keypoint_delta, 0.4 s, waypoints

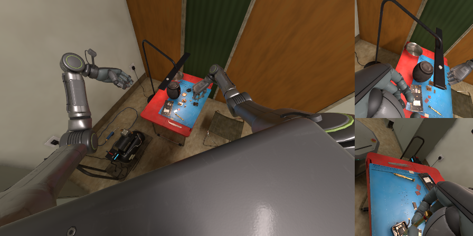R 166 736 627, 0 100 0, -92 0 -38, 0, tips 22 43 128, 22 65 130, 8 54 74, -12 51 67, -26 50 60. L -251 464 485, 74 59 -31, -7 -38 -92, 10, tips 21 -36 128, 21 -76 130, 7 -52 88, -12 -48 79, -25 -47 71. Camera 804, 0 85 52, 100 0 0

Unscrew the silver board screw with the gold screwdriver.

R502493500505499487494499511t500506497i501494497m500499501r500500500l500500500 L499501499500497497500500505t500500500i500500500m500500499r500499499l500500500
